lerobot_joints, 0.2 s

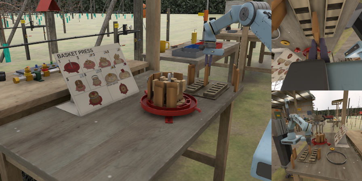R joints 42 55 4 57 -23 93 13, 562 -398 950, -3 21 -98, -99 -13 0, 8. Torso joints 506. Base. Camera 93 908 1256, 56 -76 -32, -81 -59 -1
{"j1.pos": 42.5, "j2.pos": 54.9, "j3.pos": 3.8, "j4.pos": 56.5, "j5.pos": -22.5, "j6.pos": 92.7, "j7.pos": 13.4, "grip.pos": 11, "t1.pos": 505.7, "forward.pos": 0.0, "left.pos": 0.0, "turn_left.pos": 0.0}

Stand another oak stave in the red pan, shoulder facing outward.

{"j1.pos": 42.0, "j2.pos": 53.0, "j3.pos": 3.0, "j4.pos": 51.6, "j5.pos": -25.8, "j6.pos": 101.6, "j7.pos": 10.0, "grip.pos": 0, "t1.pos": 505.7, "forward.pos": 0.0, "left.pos": 0.1, "turn_left.pos": 0.0}
